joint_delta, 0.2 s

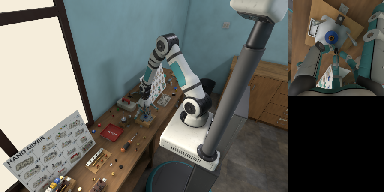R joints 20 40 120 0 20 6, 465 -149 68, 0 0 -100, 90 -44 0, 22, tips 0 -19 147, 111 -36 131, 11 15 147, -11 15 147, -109 -35 133. Torso joints 742. Base. Camera -12 688 958, 40 -69 -60, -86 -51 2

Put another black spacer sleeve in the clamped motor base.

R500481506500513500501t500500500i502499498m500500500r500500500l497499497 B500500500
